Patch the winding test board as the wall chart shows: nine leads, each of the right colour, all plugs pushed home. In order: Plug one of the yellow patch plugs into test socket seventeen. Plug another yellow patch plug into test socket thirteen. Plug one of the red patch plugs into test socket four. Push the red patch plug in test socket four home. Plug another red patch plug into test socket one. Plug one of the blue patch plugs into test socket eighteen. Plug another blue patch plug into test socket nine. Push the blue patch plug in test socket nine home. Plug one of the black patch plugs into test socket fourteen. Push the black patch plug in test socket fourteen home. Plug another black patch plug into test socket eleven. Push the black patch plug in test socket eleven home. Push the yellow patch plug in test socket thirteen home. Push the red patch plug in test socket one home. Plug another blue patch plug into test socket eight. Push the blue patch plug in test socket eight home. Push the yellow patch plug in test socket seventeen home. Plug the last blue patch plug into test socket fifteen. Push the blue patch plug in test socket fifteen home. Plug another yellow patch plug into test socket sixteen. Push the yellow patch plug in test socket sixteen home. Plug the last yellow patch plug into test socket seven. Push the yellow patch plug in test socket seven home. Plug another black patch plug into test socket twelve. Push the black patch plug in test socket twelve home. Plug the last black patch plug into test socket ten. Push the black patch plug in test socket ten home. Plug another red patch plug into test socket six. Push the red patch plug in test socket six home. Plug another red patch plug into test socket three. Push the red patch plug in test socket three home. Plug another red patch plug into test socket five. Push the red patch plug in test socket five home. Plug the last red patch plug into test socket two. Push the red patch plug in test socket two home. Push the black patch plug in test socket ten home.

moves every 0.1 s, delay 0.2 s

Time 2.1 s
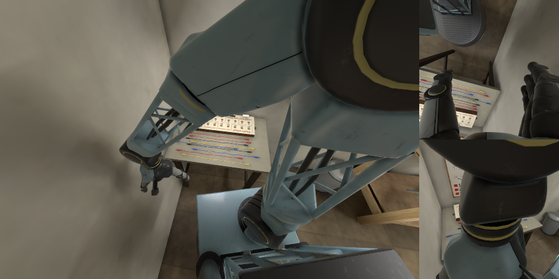C554 R452648302500600500401500489153t500408676i530590678m500590678r470590678e530497276

hold
B495500500
B484500500
B474500500
B474500500
B485500500
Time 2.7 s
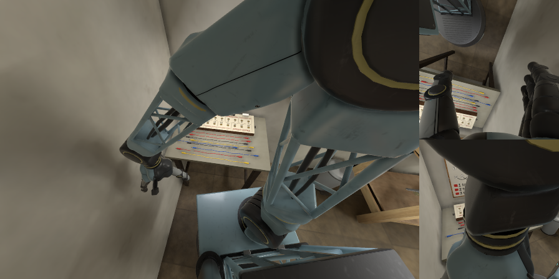C554 R452648302500600499401500489153t500408676i530590678m500590678r470590678e530497277

hold
hold
hold
hold
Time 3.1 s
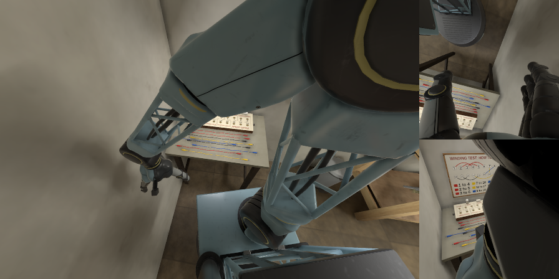C554 R452648302500600499401500489153t500408676i530590678m500590678r470590678e530497276

hold
hold
hold
hold
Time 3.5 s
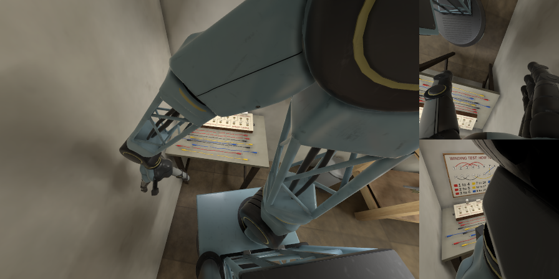C554 R452648302500600500401500489153t500408676i530590678m500590678r470590678e530497277

Ri500504498r500504498
Ri500515493r500515493
Ri500524487r500524487
Ri500527483r500527483
Ri500521485r500521485
hold
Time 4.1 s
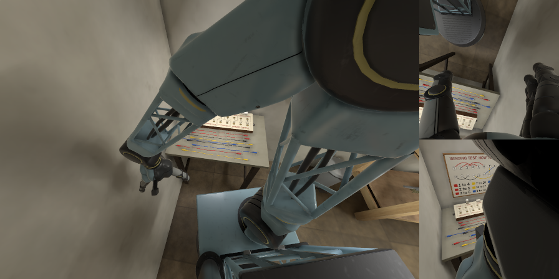C554 R452648302500600500401500489153t500408676i530608669m500590678r470608669e530497276

hold
hold
R500503509500496500500t500501500m500499500
R501506520500491500500t500504500m500496500
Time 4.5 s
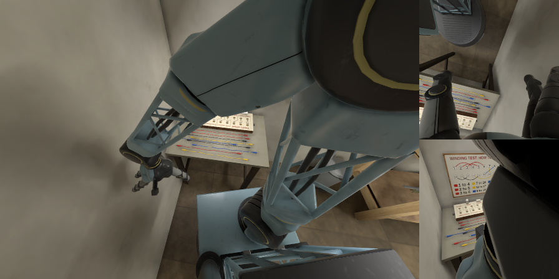C554 R452648302500600500401500489153t500407676i530624657m500590678r470624657e530497276

R501511534500486500500t500508500m500493500
R501514544500481500500t500510500m500491500
R501517553500477500500t500511500m500490500
R501518558501474500500t500509499m500489499
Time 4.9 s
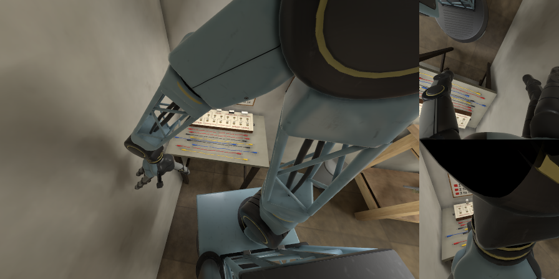C554 R452651312500600499404500472148t500413676i530625657m500584679r470625657e526498286

R501519560501473500500t500507499m500490499
R501519561501473500500t500506499m500490499
R502519561501473500500t500506500m500490500
R502519561501474501500t500507500m500489500
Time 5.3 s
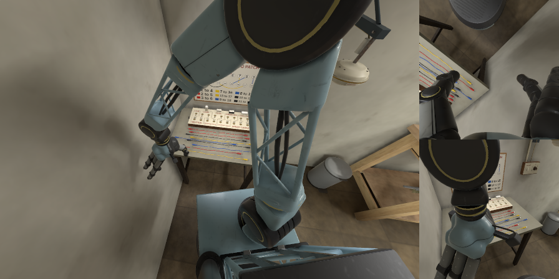C554 R453659337501600499422500437123t500424676i530625657m500570678r470625657e521505306

R502519561501474501500t500508500m500489500
R502519560501474500500t500509500m500489500
R501517555501476500500t500509500m500489500
R500515547501479500500t500509500m500488497
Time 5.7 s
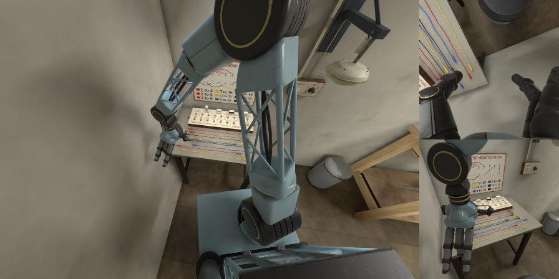C554 R453668364500600498453499412103t500432676i530625657m500557678r470625657e521515327

R500511534502485501500t500509500m500488492
R500507523502490501500t500509500m500488487
R500502511t500509500m500490486
R500500503501499500500t500509499m500491490
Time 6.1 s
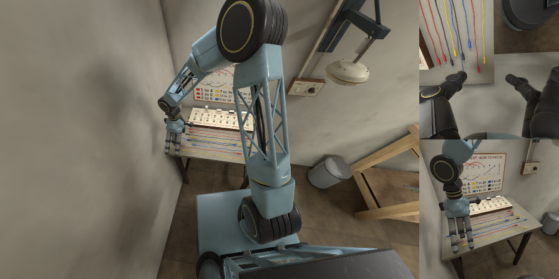C554 R454674382500600499480499402077t500441676i530625657m500542672r470625657e523523339

Rt500510494m500491495
Rt500511489m500490498
Rt500511486m500489500
Rt500510487m500495500
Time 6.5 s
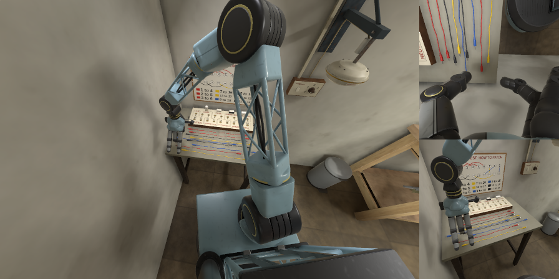C554 R454674384500600500482500402054t500453673i530625657m500530660r470625657e523523340

R500501500t500510491m500496500
R500506500t500508496e499506500
R500514500t500506499e500514500
R500521500t500505501e500520500
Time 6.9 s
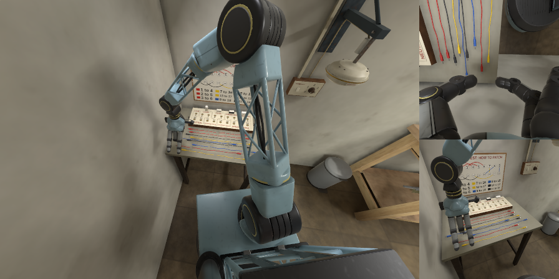C554 R454675384500600500482500402032t500467658i530625657m500522660r470625657e523524340

R501525500t500506501e499523502
R501524500e499522502
R500521500t500505500e499521501
R500519500t500501499m500497499e500520499
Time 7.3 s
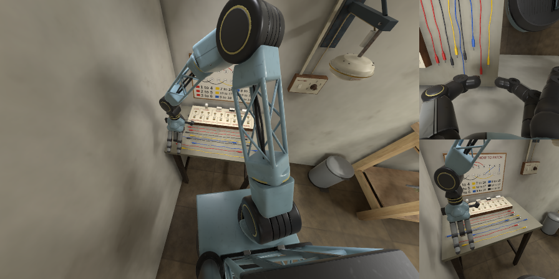C554 R454676384500600500482500402025t500473658i530625657m500521660r470625657e522525340

R500520500t500502498i500497503m500494497r500497503e500521499
R501521500t500501500i500500499m500500501r500500499e500521500
R501520500i500500499m500500501r500500499e500520500
R500519500t500501501i500502498m500503502r500502498e500520500
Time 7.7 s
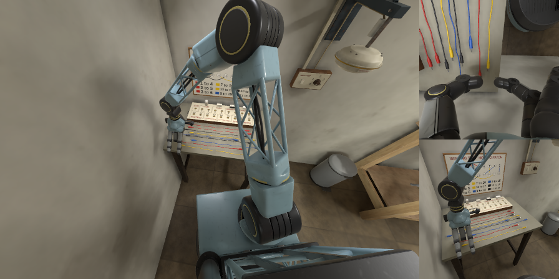C554 R454676384500600500482500402018t500476657i530623658m500517658r470623658e522525340

R500518500e500520499
R500515500e502518497
R500508500m500501500e502512498
Re501504499
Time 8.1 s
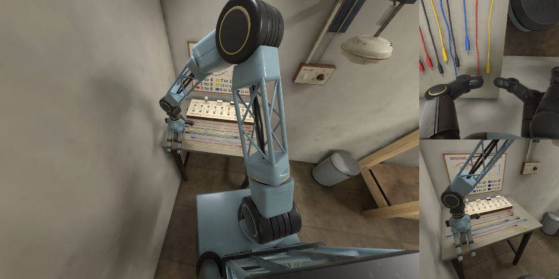C554 R454676384500600500482500402020t500477658i530625657m500520660r470625657e523524340

hold
R500501499
hold
Rm500499500
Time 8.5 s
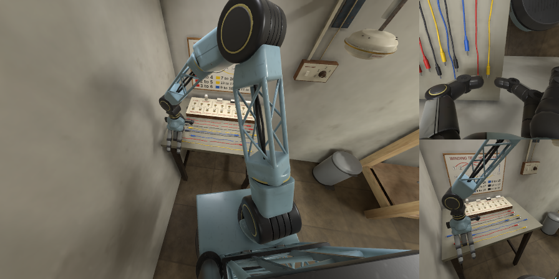C554 R454674384500600500482500402020t500477658i530625657m500520660r470625657e523523339

R500505500t500501499m500498499
R499512501t500503499i500497503m500495498r500497503
R498520501t500501500i500500501m500499500r500500501
R498527501t500502499i500497502m500497499r500497502
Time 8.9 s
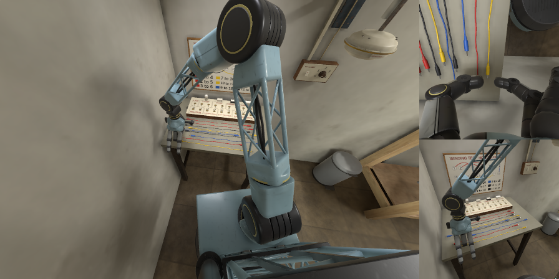C554 R454676384500600500482500402019t500477658i530625657m500519660r470625657e522524341

R499529501t500501501i500501499m500501501r500501499
R499527501i500502498r500502498
R500522500i500503497r500503497
R499517500i500504496r500504496
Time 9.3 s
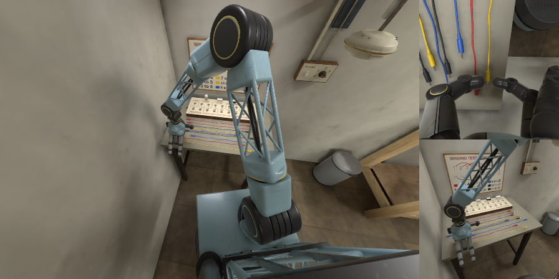C554 R453687384501600499482500402015t500479658i530621661m500517659r470621661e517531347

R499511500i500504496r500504496
R500508499t500499501i500503497m500501501r500503497
R500508499m500501502
Ri500504496r500504496
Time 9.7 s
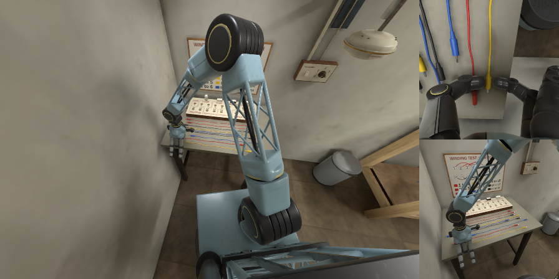C554 R453692385500600500482500402015t500480656i530621661m500518658r470621661e516532348

Rt500501500i500503497m500498500r500503497
Rt500505498i500501499m500492497r500501499
R500506499t500510496i500498502m500485493r500498502
R500505499t500512495i500495504m500482491r500495504
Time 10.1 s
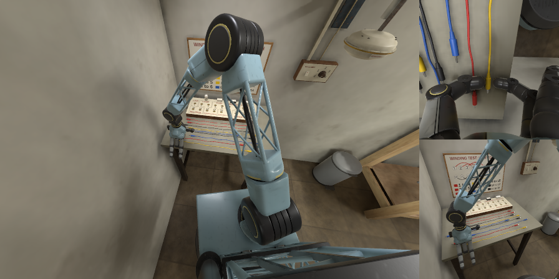C554 R453692385500600500482500402012t500480655i530618662m500516657r470618662e515532348

Rt500512496i500494504m500485492r500494504
Rt500511497i500494505m500485493r500494505
Rt500511497i500494504r500494504
Rt500511496i500493505m500484492r500493505
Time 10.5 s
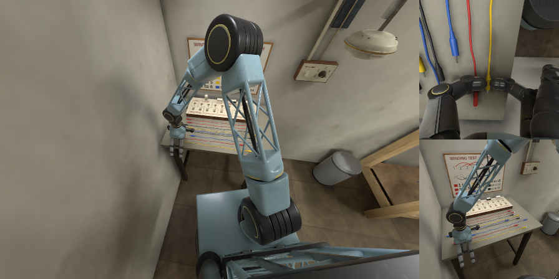C554 R453692385500600500482501402003t500485654i530611668m500511656r470611668e515532348

Rt500512496i500494504r500494504
R500497498499500500500t500509498i500497502m500486494r500497502
R500487498498500500500t500507499i500503498m500490496r500503498
R501477500494504501500
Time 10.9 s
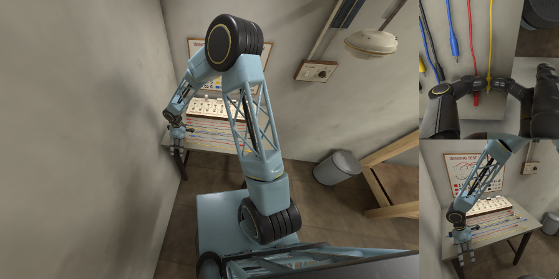C554 R453692384500600500482500402003t500485655i530605672m500511657r470605672e516532348

R502469501487511503500t500508497i500504497m500488494r500504497
R509469505483517503500t500509496i500503498m500487493r500503498
R526476512483524501500
R544484520484530499500t500510495i500499500m500484491r500499500
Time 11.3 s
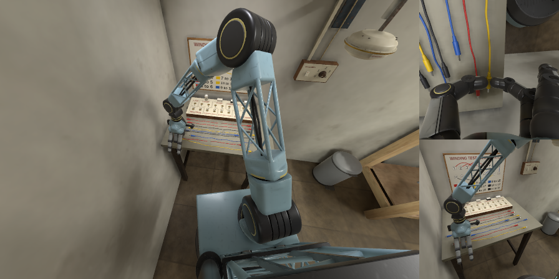C554 R455679385495598482464482408003t500486657i530610669m500512659r470610669e527531350

R560491526485533496500i500500499r500500499
R567496529486534495500t500511494i500499500m500483490r500499500
R568498529487534495500i500495503m500482489r500495503e534506507
R569499530487533497500t500512493i500492505m500481488r500492505e536508507
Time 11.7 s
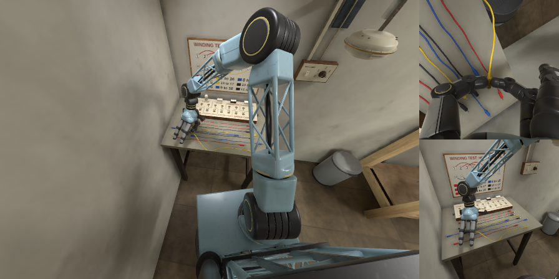C554 R477675394489594468429470437002t500487657i530609668m500512659r470609668e543532353

R569498530486533499500e540510508
R569499530487532500500i500495503m500480488r500495503e543513509
R565501529488531501500t500513493i500496502m500479487r500496502e543516509
R556505530490526502500e536520511
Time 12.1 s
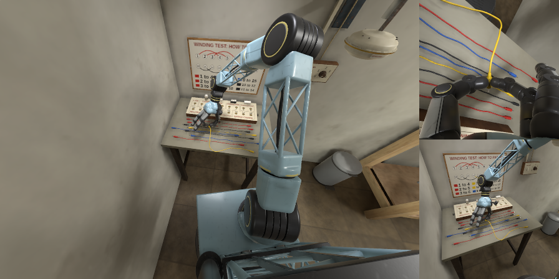C554 R506674407473587460408464485002t500487657i530602673m500512659r470602673e560536356

R536515531493516500500t500513492i500497501m500478486r500497501
R517521530497507497500i500497501r500497501
R505521524499501495500i500497501r500496501
R502515517
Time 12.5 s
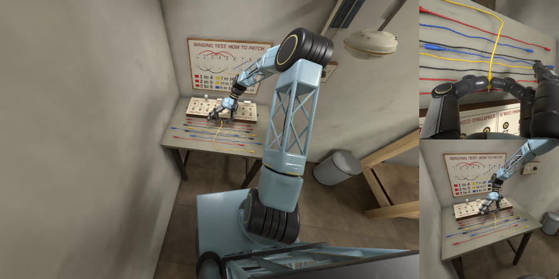C554 R523680420462583459408464514002t500487657i530598675m500512660r470598675e570546363

R500508508i500498501r500498501
R499502502501500499500
hold
hold
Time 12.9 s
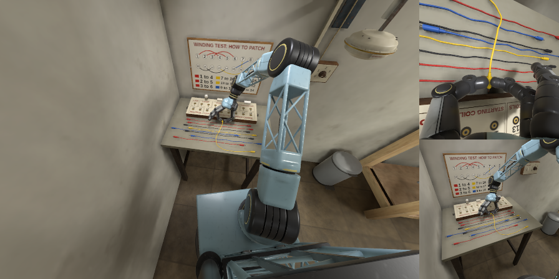C554 R524684425464584459407467514002t500487657i530595676m500512660r470595676e568551367

hold
hold
Ri500507497r500506497
Ri500514492r500514493
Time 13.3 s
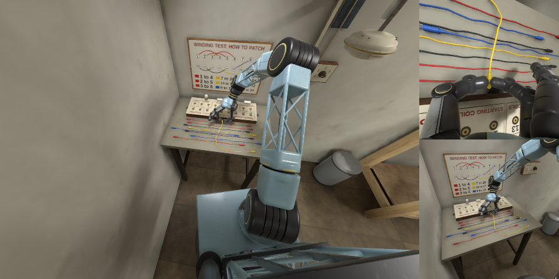C554 R523684425465584459406468514002t500487657i530595676m500512660r470595676e568550366

Ri500514492r500514492
Ri500513492r500514492
Ri500513491r500513491
Ri500513490r500513491
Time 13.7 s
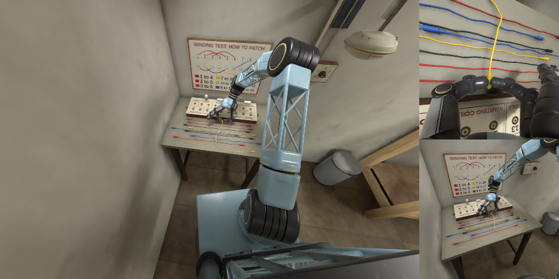C554 R523684425465584459406468514002t500487657i530611667m500512660r470612667e568550366

Ri500511491r500512490
Ri500508494r500509492
hold
hold
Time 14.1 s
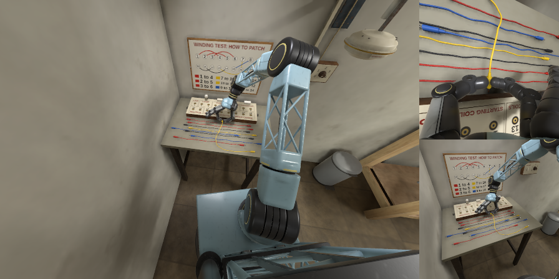C554 R523684425465584459406468514002t500487657i530625657m500512660r470625657e568550366

R502498506
R503496511501500501500
R504494512503501502500
R505492510506502503500
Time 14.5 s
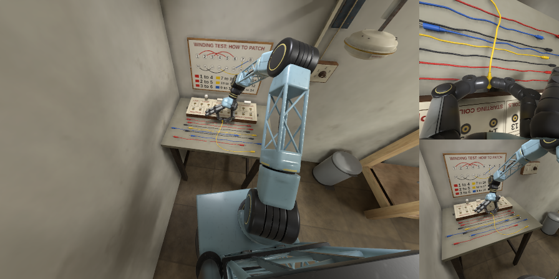C554 R524683427464584460407467514002t500487657i530625656m500512660r470626655e568551367

R505491511510504502500
R504493510512505501500
R503495507514505500500
R503497504515506500500
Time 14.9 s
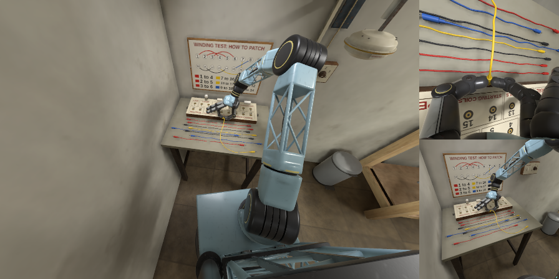C554 R525680431460587472408463514003t500486659i530625656m500513661r470627655e571546362

R502496503516507499500
R501496503515506498500
R501497502514505498500
R501498502512505499500
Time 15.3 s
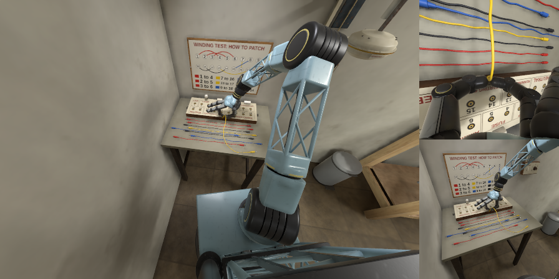C554 R526679433461592497409461514003t500486659i530625656m500513661r470627655e573536354

R501498501507503499500
R501498500
R501493495
R503484489499498500500
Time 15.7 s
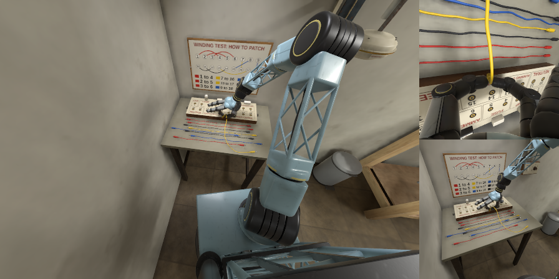C554 R527678433462592506409461514003t500486659i530625656m500513661r470627655e574532349

R508473485497491500500
R514465486494482502500
R521464492492474503500
R526466498491469502500
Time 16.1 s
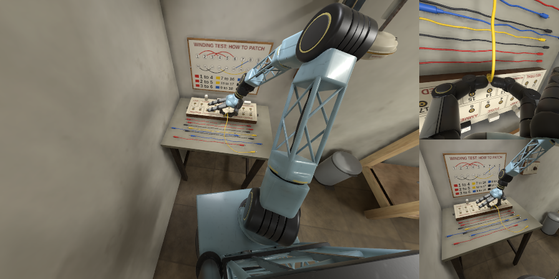C554 R530668428461592498408461503003t500486659i530625656m500513661r470627655e576528344

R536473506491464499500
R550482515491460495500
R552494525493462488500
R544504534496468480500
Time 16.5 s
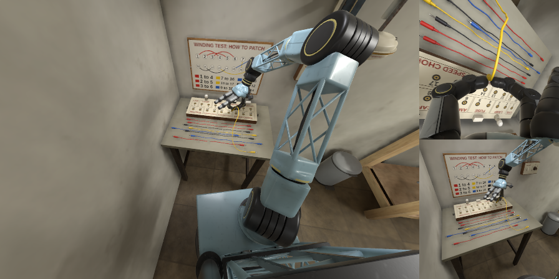C554 R549655431475591467420461455003t500486659i530625656m500512661r470627655e581536350

R527513535500479476500
R513524532505491476500
R505527523507497480500
R501523513506499486500
